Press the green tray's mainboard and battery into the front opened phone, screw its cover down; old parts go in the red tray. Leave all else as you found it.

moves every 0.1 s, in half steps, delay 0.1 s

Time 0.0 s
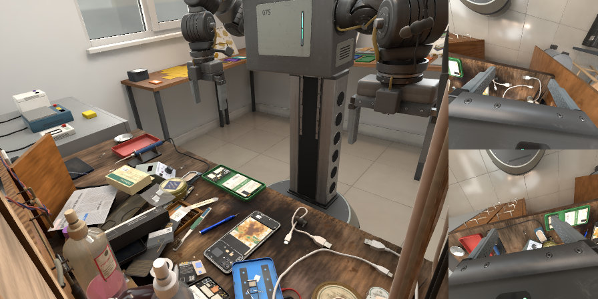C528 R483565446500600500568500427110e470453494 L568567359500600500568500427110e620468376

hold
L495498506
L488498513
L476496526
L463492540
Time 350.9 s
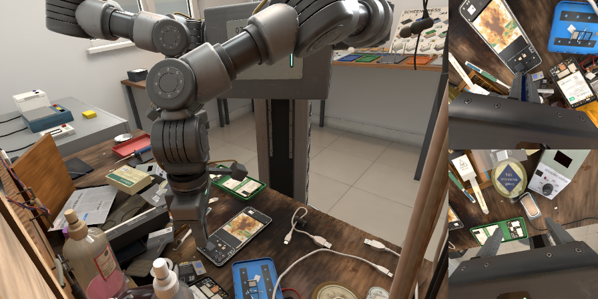C528 R471586409500600500432500573088e416493419 L479598343500600500479500402008e533506366

L500500500500616500500e500500500
L500500500500618500500e500498500
L500500500500618500500e500498500
L500500500500618500500e500500500
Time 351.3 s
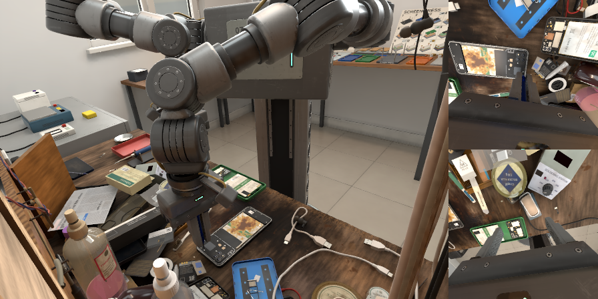C528 R471586409500600500432500573088e416493419 L479598343500600500413500450008e533506367

L500500500500620500500e500500500
L500500500500620500500e504496498
L501498501500618500500e506496497
L501498501500618500500e501500499
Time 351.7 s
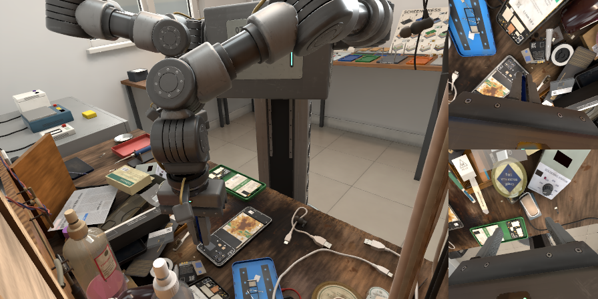C528 R471586409500600500432500573088e416493419 L479598343500600500405501531008e533505367

L500500500500618500500e501500499
L500502500500620500500e501502499
L500500500500620500500e501502499
L500500500500618500500
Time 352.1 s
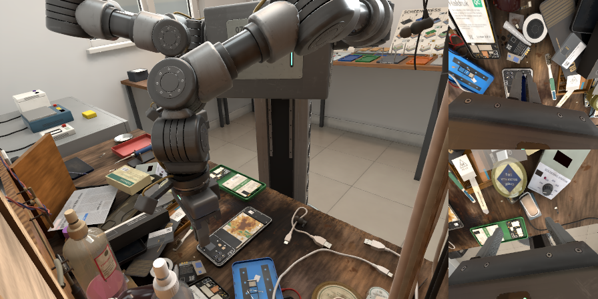C528 R471586409500600500432500573088e416493419 L479598343500600499460501592008e533505366

L501498499500620500500e500498500
L500498500500618500500e501502499
L500500500501618501500e501500499
L500502500500610500500e501502499
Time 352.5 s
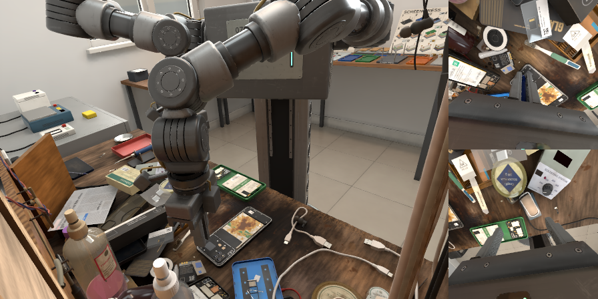C528 R471586409500600500432500573088e416493419 L479598343500600499542501591008e534505366

L501504501500572500500
L501506501500530500500
hold
hold
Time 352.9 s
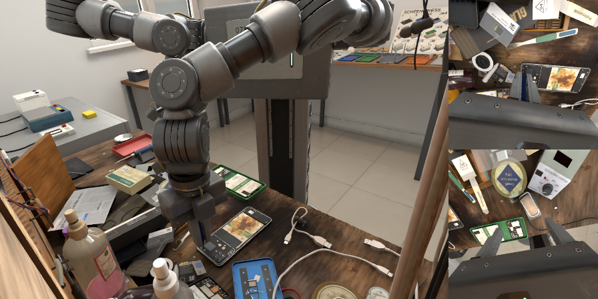C528 R471586409500600500432500573088e416493419 L479598343499600500583501556008e534505366

L501504499501490499500
L501506499501482499500
L500506500500478500500
L500506500500468500500
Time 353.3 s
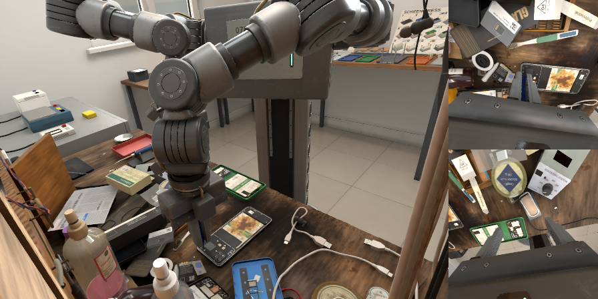C528 R471586409500600500432500573088e416493419 L479598343499600501580500561008e534506366

L500508500500434500500
L500508500500398500500
L500508500500378500500
L501508499500372500500
